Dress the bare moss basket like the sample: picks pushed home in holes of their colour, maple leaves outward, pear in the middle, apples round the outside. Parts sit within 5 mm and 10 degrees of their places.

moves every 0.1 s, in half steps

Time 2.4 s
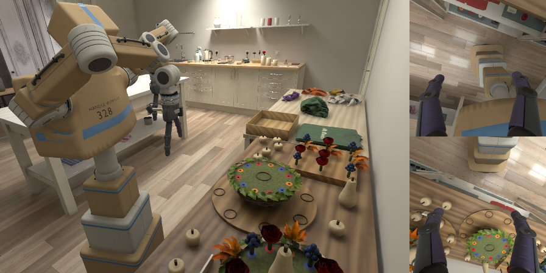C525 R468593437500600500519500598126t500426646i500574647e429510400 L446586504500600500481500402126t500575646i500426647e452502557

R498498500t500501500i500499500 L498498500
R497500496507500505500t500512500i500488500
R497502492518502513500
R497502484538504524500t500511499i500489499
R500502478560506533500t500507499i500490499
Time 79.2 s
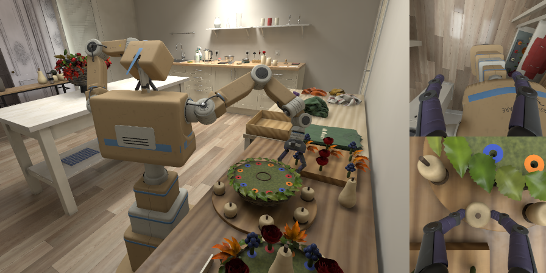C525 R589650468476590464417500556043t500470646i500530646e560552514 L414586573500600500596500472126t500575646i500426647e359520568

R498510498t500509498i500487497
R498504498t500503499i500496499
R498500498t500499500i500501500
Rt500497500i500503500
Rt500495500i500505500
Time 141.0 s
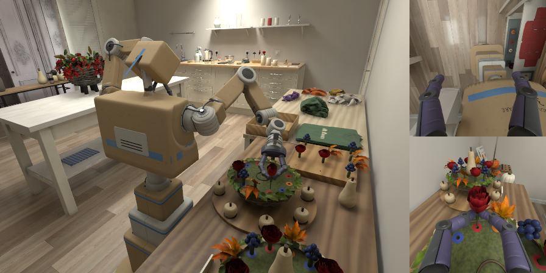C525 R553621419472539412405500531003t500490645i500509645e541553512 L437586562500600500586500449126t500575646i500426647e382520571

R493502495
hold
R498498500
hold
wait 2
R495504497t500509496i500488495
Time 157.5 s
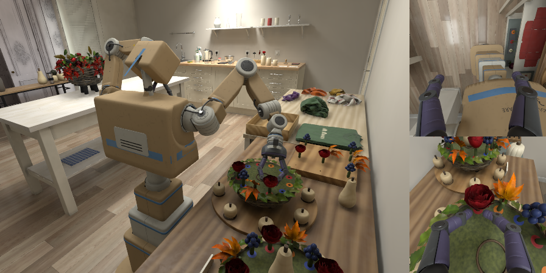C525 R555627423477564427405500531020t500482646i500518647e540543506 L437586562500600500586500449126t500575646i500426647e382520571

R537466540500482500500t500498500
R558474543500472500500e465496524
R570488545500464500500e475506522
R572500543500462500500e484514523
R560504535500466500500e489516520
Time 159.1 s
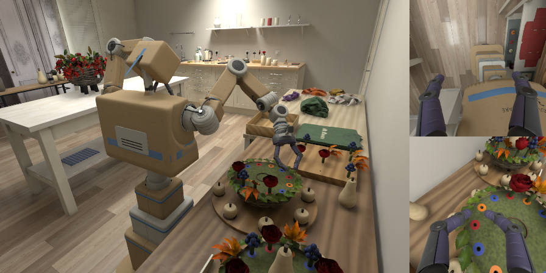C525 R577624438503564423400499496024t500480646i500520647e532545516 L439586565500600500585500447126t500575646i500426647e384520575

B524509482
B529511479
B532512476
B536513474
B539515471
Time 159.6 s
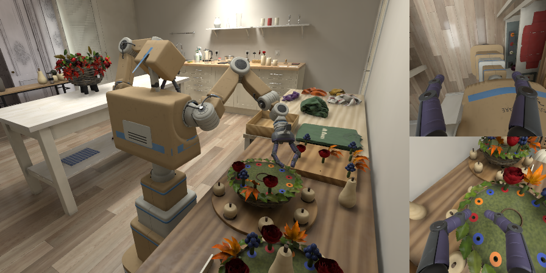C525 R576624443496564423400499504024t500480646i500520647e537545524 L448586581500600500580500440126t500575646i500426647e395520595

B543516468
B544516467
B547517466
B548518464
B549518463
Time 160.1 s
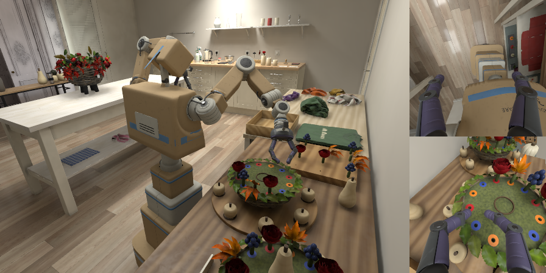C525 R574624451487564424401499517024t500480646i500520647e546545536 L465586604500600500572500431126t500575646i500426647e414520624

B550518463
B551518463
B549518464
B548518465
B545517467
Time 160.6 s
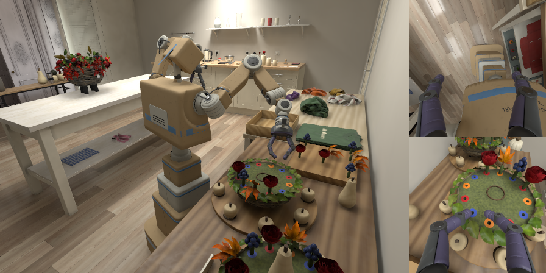C525 R574624460477564427405499530024t500480646i500520647e557545547 L486586626500600500562500422126t500575646i500426647e438520653

B544516467
B542515469
B539514471
B535513474
R498498500500500498500 B530511478
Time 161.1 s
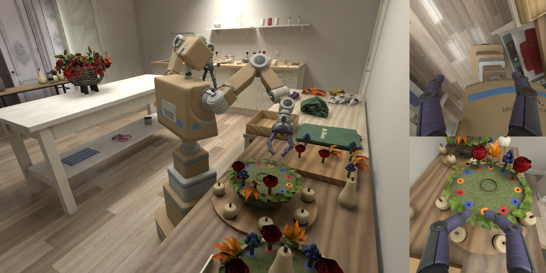C525 R574624467469564430408499540024t500480646i500520647e567545555 L506586642500600500553500415126t500575646i500426647e461520674

B526510481
B521508484
B517507487
B513505491
B507503495
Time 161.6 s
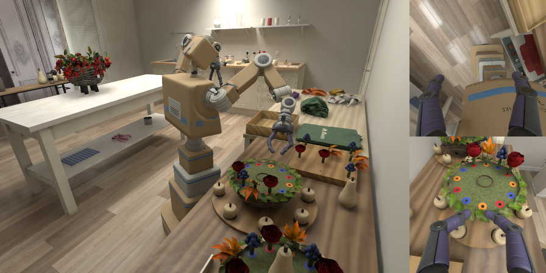C525 R575624470465564432411500545024t500480646i500520647e573545559 L516586649500600500548500412126t500575646i500426647e473520684

hold
hold
hold
hold
R511500502500494500500
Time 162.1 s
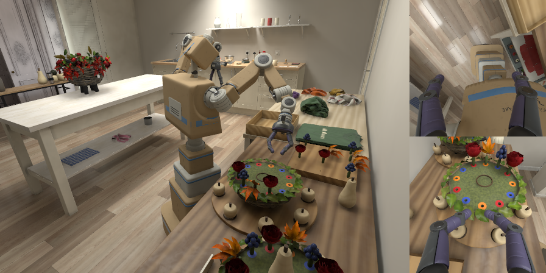C525 R575624470465564432411500546024t500480646i500520647e573545560 L517586649500600500548500412126t500575646i500426647e474520684

R525504502500488500500
R549512500500476500500
R573520500500464500500
R591526501500454500500
R602528501500450500500e515530504
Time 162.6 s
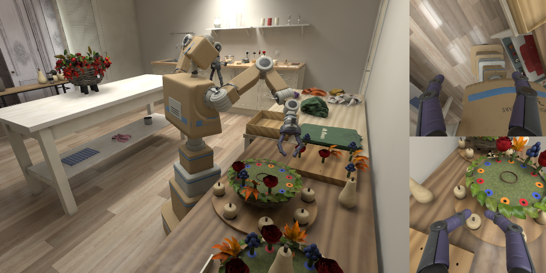C525 R591629470483564425402499522024t500480646i500520647e575550562 L517586649500600500548500412126t500575646i500426647e474520684

R606528501500448498500
R607530498500446498500
R607530496500446498500
R607528496502448498500
R605528497502448498500e523528470
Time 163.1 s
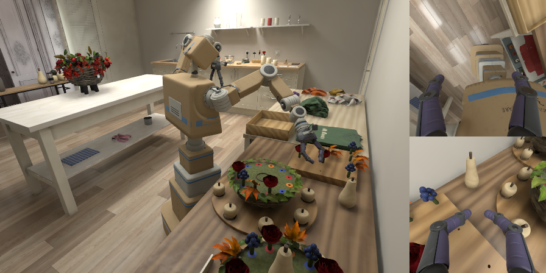C525 R621638470519564426403499475024t500480646i500520647e581559560 L517586649500600500548500412126t500575646i500426647e474520684

R601528497500448498500e524530464
R593526497500452498500
R579522497500460498500 L496498501
R554516497500472498500
R528510499500482498500
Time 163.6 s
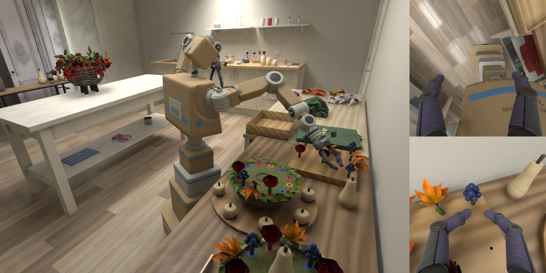C525 R644645469545564438419499441024t500480646i500520647e586567551 L517586649500600500548500412126t500575646i500426647e474520684

R510502500
hold
hold
hold
R505500491
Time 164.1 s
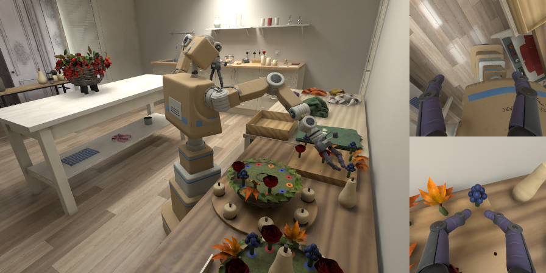C525 R646646469547564439421500438024t500480646i500520647e587568550 L517586649500600500548500412126t500575646i500426647e474520684

R513506484
R518510477
R520510472t500506500i500495500
R514508475
R510506484t500506500i500495500
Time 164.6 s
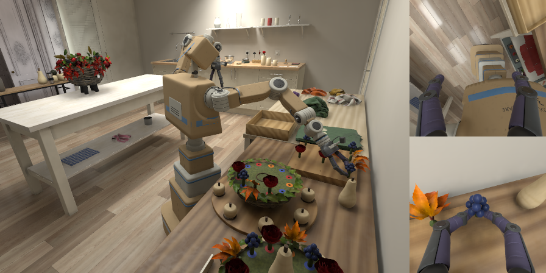C525 R651649463547564439421500439015t500485646i500516647e589573543 L517586649500600500548500412126t500575646i500426647e474520684

R505500493t500506500i500495500
Rt500505500i500495500
Rt500506500i500495500
Rt500503498i500494497
Rt500508496i500487494
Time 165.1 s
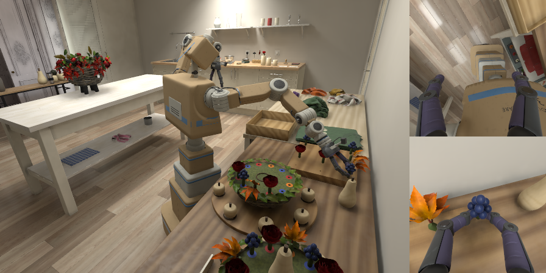C525 R652650462547564439421500439008t500489646i500513647e589574542 L517586649500600500548500412126t500575646i500426647e474520684

Rt500512493i500480490
R496496503
Rt500513494
R498496502t500512495
hold
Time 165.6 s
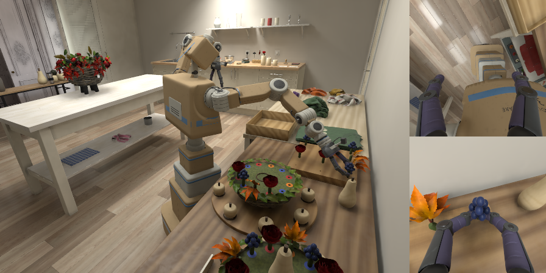C525 R652650463547564439421500438005t500491645i500512646e589574542 L517586649500600500548500412126t500575646i500426647e474520684

hold
R496484501
R496470501
R496450501e494462499
R489436498500502500500
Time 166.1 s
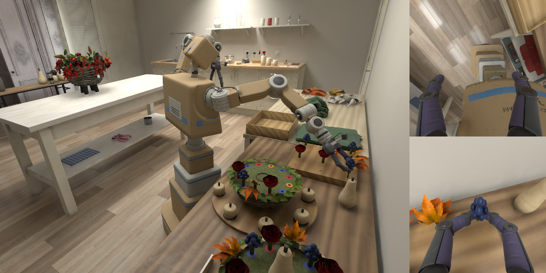C525 R652643462547564439421500439003t500491645i500511646e588569543 L517586649500600500548500412126t500575646i500426647e474520684

R470432489500510500500
R447440476500518500500
R421450463500528500500
R398460450500536500500
R390466447500538502500e489468494
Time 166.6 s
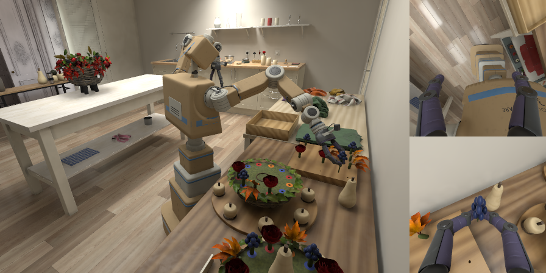C525 R633630453533564430409500458002t500492645i500510645e585558545 L517586649500600500548500412126t500575646i500426647e474520684

R388466446500540502500e488466488
R385466444500540500500e491474483
R385464444500540500500e493478481
R387464444500542500500e494480475
R390466445498540500500e495482468
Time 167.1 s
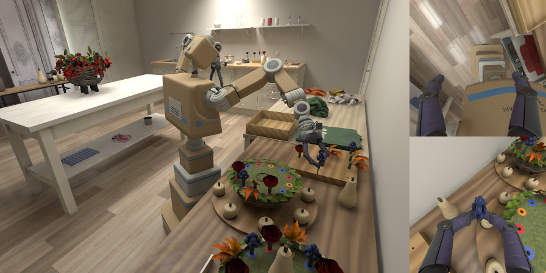C525 R602621438506565424400501493002t500492645i500510645e582550539 L517586649500600500548500412126t500575646i500426647e474520684

R387470444498540502500e494484463
R387474444500540502500
R389484443500540500500
R391494445500538500500
R412506456500530500500
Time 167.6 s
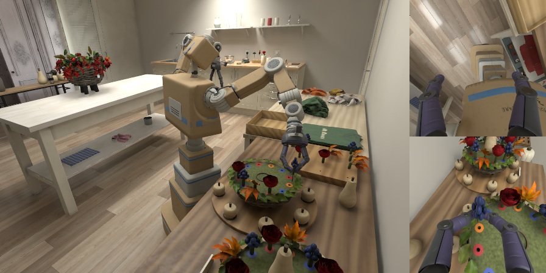C525 R573618423479565427404500528002t500492645i500510645e581547527 L517586649500600500548500412126t500575646i500426647e474520684

R432512467498524500500e501510455
R459512483498514500500e501510471
R481508493498506500500
R492504499
hold
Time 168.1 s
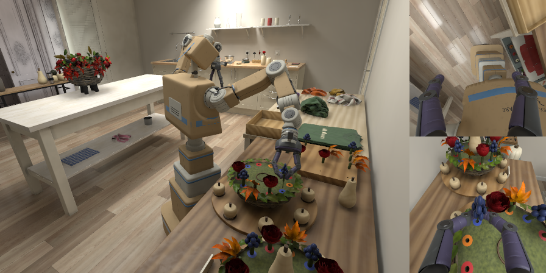C525 R565621419472564428407500537002t500492645i500510645e581549520 L517586649500600500548500412126t500575646i500426647e474520684

hold
hold
R498504498
R499510496
R499514496
R498512498
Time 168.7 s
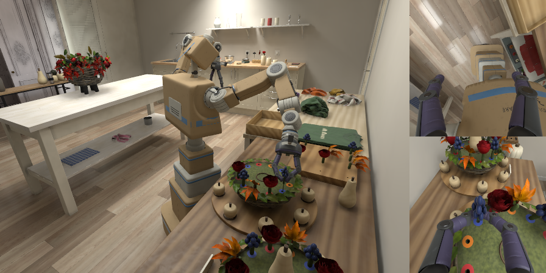C525 R566624419472564428407500536002t500492645i500510645e582551519 L517586649500600500548500412126t500575646i500426647e474520684

R496506501
hold
hold
hold
R498512502
R498528502
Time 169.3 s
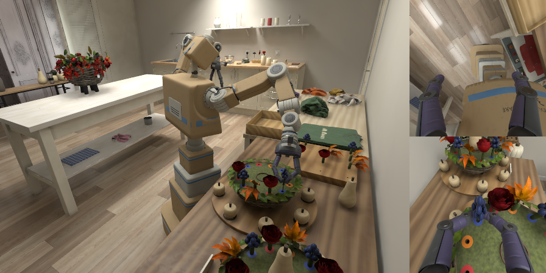C525 R566626419472564428407500536002t500492645i500510645e582552518 L517586649500600500548500412126t500575646i500426647e474520684

R498534500
R496532499
R496522499
R498516500502500500500
R498514500
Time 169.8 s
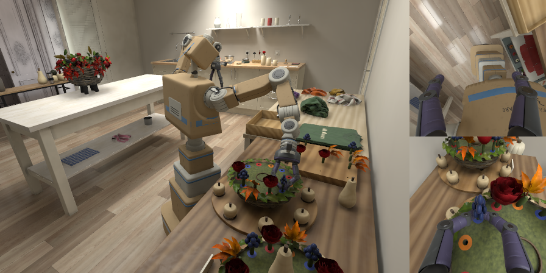C525 R565632419472563428407500537001t500492645i500510645e584557517 L516586649500600500548500412126t500575646i500426647e474520684

Ri500485494
hold
hold
R498500502
R498490502
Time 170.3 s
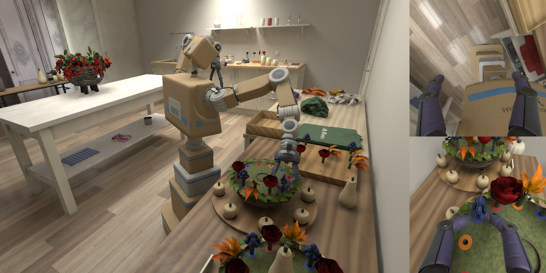C525 R566632419472564428407500536002t500492645i500510645e584557517 L517586649500600500548500412126t500575646i500426647e474520684

R498490502
hold
hold
R498492502
Rt500508496i500488495
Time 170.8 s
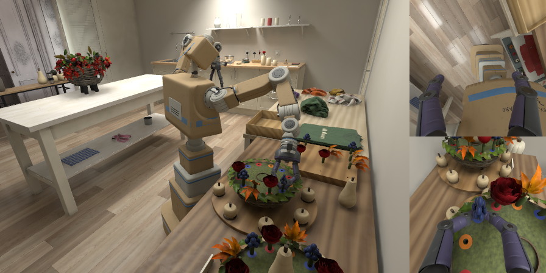C525 R566631419472564429407500537002t500492645i500510646e584556517 L517586649500600500548500412126t500575646i500426647e474520684

Rt500503499i500496499
Rt500499500i500501500
Rt500497500i500503500
Rt500495499i500504499
Rt500492500i500506500
hold
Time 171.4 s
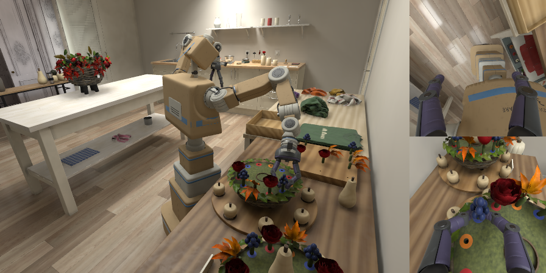C525 R566631419472564429407500536013t500486645i500515646e584556518 L517586649500600500548500412126t500575646i500426647e474520684

Rt500496501i500502501
hold
R499494508
R503490518t500498500i500501500
R512484533
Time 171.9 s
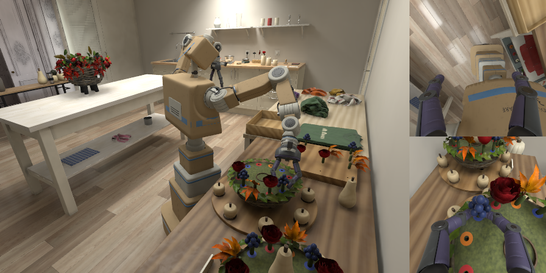C525 R566630421472564429407500536020t500482646i500518647e584555519 L517586649500600500548500412126t500575646i500426647e474520684

R520480547500498500500e497478543
R537482567502490500500i500501500
R552486579504484499500
R565490588504480497500
R575494597504476497500
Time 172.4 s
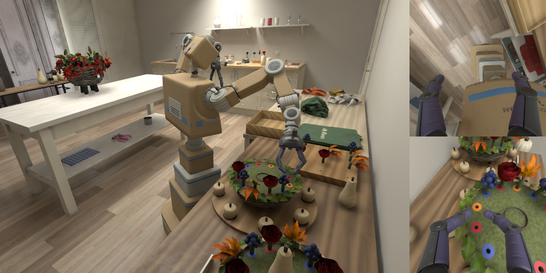C525 R579627439480566427403500526022t500480646i500519647e582549537 L517586649500600500548500412126t500575646i500426647e474520684

R580500600506474499500e481488582
R580504600506472501500e478490573
R580506600506472499500
R579506598506474499500
R579508598506474499500
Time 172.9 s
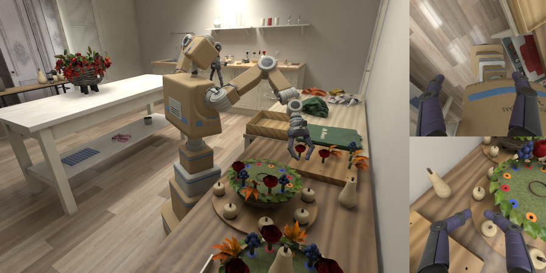C525 R601629465499569427400500502023t500480646i500519647e577548557 L517586649500600500548500412126t500575646i500426647e474520684

R580510600506472501500e480504548
R582508600506472501500
R579506596506472499500
R579510594506474499500
R579516596506474501500
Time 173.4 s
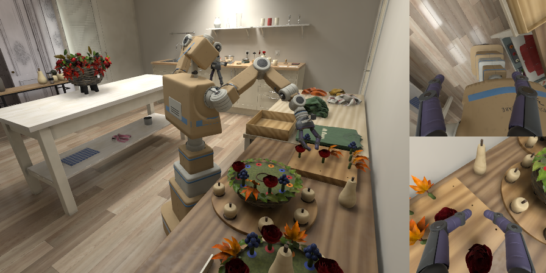C525 R624632492516572433403500477023t500480646i500519647e572551569 L517586649500600500548500412126t500575646i500426647e474520684

R576528593504474501500e503524516
R572538589504474501500
R563542577504478499500e512546514
R556542568504480499500e512552514
R538530546504486499500e508538509
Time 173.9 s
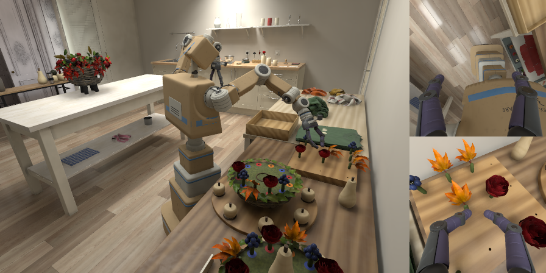C525 R643642514528575440410499457023t500480646i500519647e574561573 L517586649500600500548500412126t500575646i500426647e474520684

R521516527504490499500
R508504511
hold
hold
hold
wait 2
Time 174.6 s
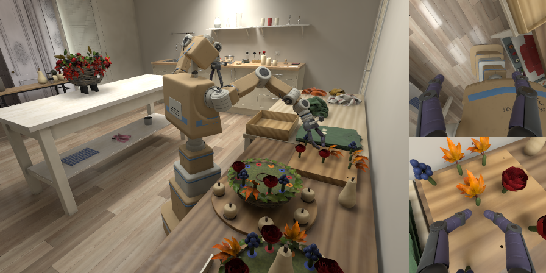C525 R646645518531576442412500453023t500480646i500519647e575563573 L517586649500600500548500412126t500575646i500426647e474520684

hold
hold
R502502489
R509508480
R512512474500502500500e520530485
R513514471t500504500i500495500
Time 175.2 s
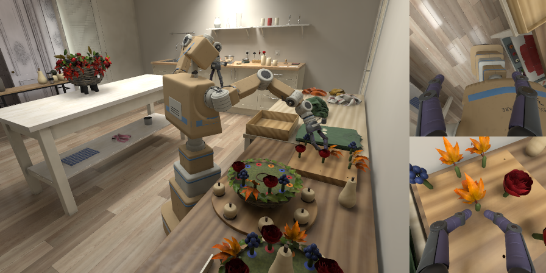C525 R648647514530576442411500454022t500480646i500519647e577566571 L517586649500600500548500412126t500575646i500426647e474520684

R510512476
R507508481t500504500i500495500
R503502491t500504500i500494500
Rt500504500i500495500
Rt500504500i500494500
